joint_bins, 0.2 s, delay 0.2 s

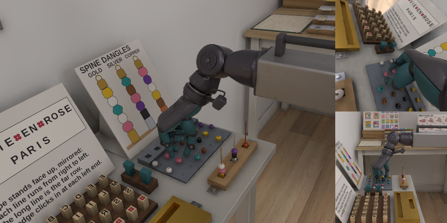R joints -22 91 194 26 -68 -44, 698 353 838, -8 -2 -100, 46 88 -5, 6, tips 15 30 122, 15 66 123, 6 36 87, -8 32 78, -18 32 71. Torso joints 528. Base. Camera 186 635 1300, 76 -39 -51, -51 -85 -11

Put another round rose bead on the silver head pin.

128 126 129 128 130 127 18 128 128 128 128 128 128 128 128 128 128 128 128 128 128 128 128 128 128 128
